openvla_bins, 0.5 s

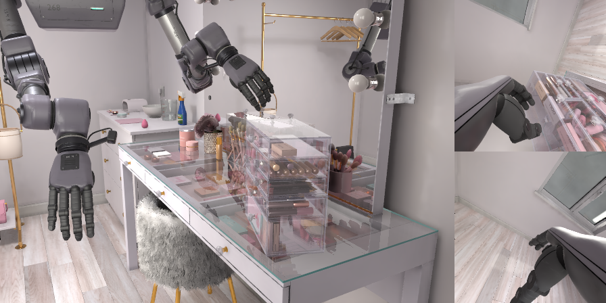R -284 137 780, 0 97 24, 30 23 -93, 96, tips 15 -12 123, 26 105 124, 5 106 125, -16 106 122, -40 102 103. L 79 -133 1074, 53 76 38, -28 -26 92, 36, tips 15 -21 124, 23 -72 125, 5 -73 126, -13 -73 122, -34 -73 109. Base. Camera 1303, 0 -97 -24

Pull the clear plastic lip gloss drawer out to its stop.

128 128 128 128 128 128 255 128 128 128 128 128 128 128 128 128 128 128 128 128 128 128 128 128 128 128 128 128 97 128 128 128 128 128 128 128 128 128 128 128 128 128 128 128 118 96 98
